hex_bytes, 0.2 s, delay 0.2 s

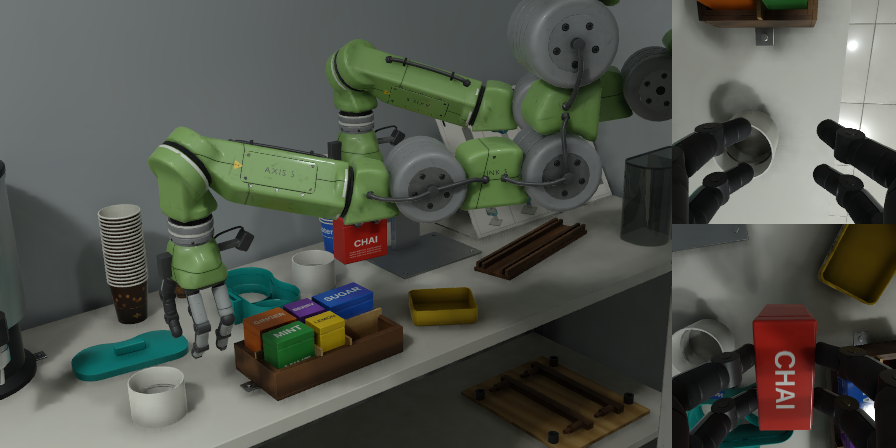R 18 544 1499, 0 100 0, 48 0 -87, 34, tips 18 -24 146, 18 26 146, -18 26 146, -18 -25 146. L -213 582 1139, -4 100 8, 57 9 -82, 45, tips 19 30 147, 18 -31 147, -18 -30 146, -18 31 147. Base. Camera 718, -1 35 94, 100 4 0

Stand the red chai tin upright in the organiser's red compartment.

7D78F17E57F0809BE5D86800800800800800800800800800800800800800800800800800800A42800800800800800800800800800800800800800800800
